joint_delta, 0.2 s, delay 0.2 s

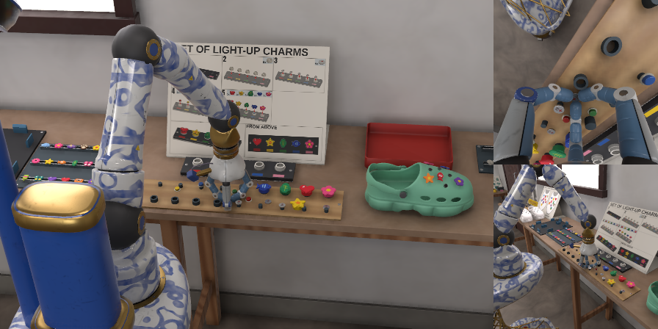R joints 2 30 -25 120 23 35 -49, 421 -147 -2, 0 1 -100, 99 11 0, 11, tips 0 -13 132, 11 6 132, -12 7 131. Torso joints 451. Base. Camera -1129 -495 1236, 80 15 -58, 16 -99 -4

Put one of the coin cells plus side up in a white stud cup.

R492485491499488515510489t500502498i496498497m504498497
